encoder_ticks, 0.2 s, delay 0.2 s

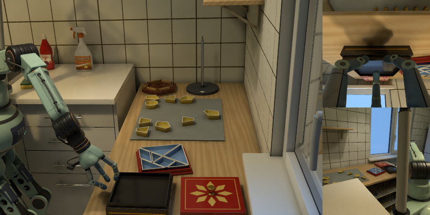R joints 41 61 62 44 35 -133, 598 -433 74, 51 -1 -86, 43 86 25, 39, tips 0 -28 146, 24 14 146, -24 14 146. Torso joints 294. Base. Camera 949 -1662 876, -11 92 -38, 99 10 -4
2515,2747,2754,2545,2442,538,39,0,-28,146,24,14,146,-24,14,146,294,0,0,2048

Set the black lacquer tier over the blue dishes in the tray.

2512,2765,2733,2543,2445,538,40,0,-28,146,24,14,146,-24,14,146,294,0,0,2048
